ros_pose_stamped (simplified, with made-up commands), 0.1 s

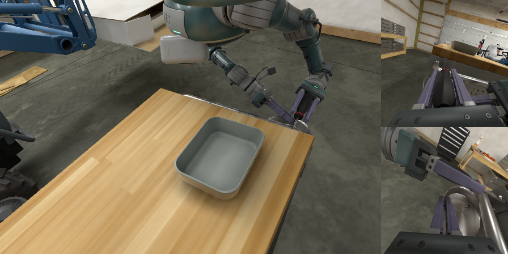R -102 269 843, -28 82 -50, 80 49 35, 5. L -82 312 903, 92 40 0, 37 -85 38, 34. Camera 419 609 1395, -30 -66 -69, -84 53 -14
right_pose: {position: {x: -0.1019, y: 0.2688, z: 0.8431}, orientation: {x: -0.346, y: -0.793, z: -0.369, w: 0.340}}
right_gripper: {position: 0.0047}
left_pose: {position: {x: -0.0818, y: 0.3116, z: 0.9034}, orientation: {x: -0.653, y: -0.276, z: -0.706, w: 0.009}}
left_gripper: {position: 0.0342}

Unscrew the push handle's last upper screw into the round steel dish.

right_pose: {position: {x: -0.0996, y: 0.2698, z: 0.8436}, orientation: {x: -0.344, y: -0.793, z: -0.372, w: 0.339}}
right_gripper: {position: 0.0005}
left_pose: {position: {x: -0.0747, y: 0.3149, z: 0.9029}, orientation: {x: -0.650, y: -0.278, z: -0.708, w: 0.006}}
left_gripper: {position: 0.0000}
